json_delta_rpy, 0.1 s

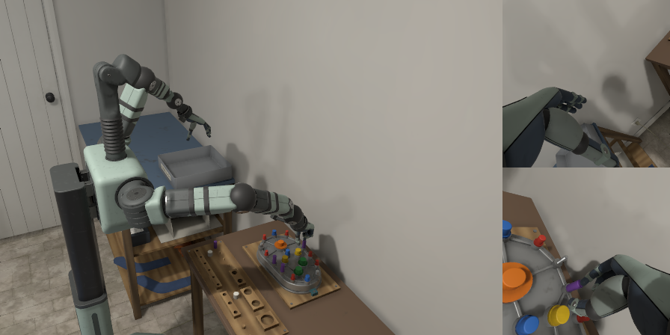R 661 -230 103, 1 1 -100, 94 34 1, 14, tips 13 20 104, 13 57 105, 5 36 62, -9 34 55. L 462 333 346, 0 0 -100, -100 0 0, 81, tips 13 10 103, 18 -89 104, 3 -89 105, -11 -90 102. Base. Camera -140 -1277 1108, 42 78 -47, 89 -46 3

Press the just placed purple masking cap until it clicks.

{"right": {"position": {"x": 0.6, "y": 0.7, "z": 5.0}, "grip": 0.20}}
